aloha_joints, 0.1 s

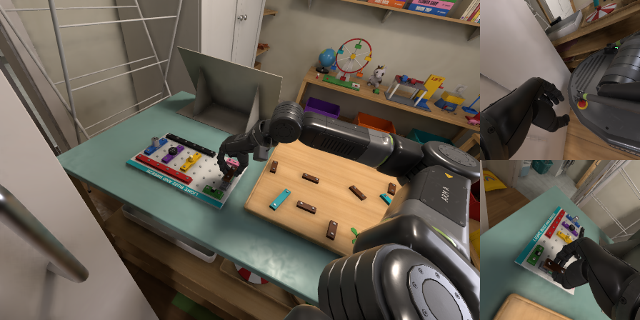R joints 115 95 -102 125 83 -56 10, 420 -371 836, 0 -1 -100, 93 37 0, 15, tips 15 31 124, 24 61 125, 7 61 125, -10 43 56, -22 42 51. L joints -55 23 2 96 128 -27 -127, 23 255 439, 5 -16 -99, -84 53 -13, 31, tips 15 -23 124, 21 -70 126, 4 -70 125, -12 -71 122, -28 -73 109. Torso joints 160. Base. Head -45 34. Camera 152 -64 1245, 47 -59 -66, -69 -71 14
[-0.954, 0.404, 0.027, 1.677, 2.227, -0.467, -2.222, 0.33, 0.015, -0.023, 0.124, 0.021, -0.070, 0.126, 0.004, -0.070, 0.125, -0.012, -0.071, 0.122, -0.028, -0.073, 0.109, 2.006, 1.663, -1.779, 2.175, 1.457, -0.974, 0.167, 0.15, 0.015, 0.031, 0.124, 0.024, 0.061, 0.125, 0.007, 0.061, 0.125, -0.010, 0.043, 0.056, -0.022, 0.042, 0.051, 0.160, 0.000, 0.000, 0.000, -0.785, 0.594]

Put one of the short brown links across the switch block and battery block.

[-0.954, 0.403, 0.028, 1.677, 2.227, -0.467, -2.223, 0.32, 0.015, -0.023, 0.124, 0.021, -0.070, 0.126, 0.004, -0.070, 0.125, -0.012, -0.070, 0.122, -0.028, -0.073, 0.109, 1.965, 1.631, -1.796, 2.231, 1.373, -0.927, 0.283, 0.00, 0.017, 0.052, 0.117, 0.022, 0.050, 0.122, 0.006, 0.051, 0.121, -0.010, 0.043, 0.056, -0.022, 0.042, 0.051, 0.160, 0.000, 0.000, 0.000, -0.785, 0.594]
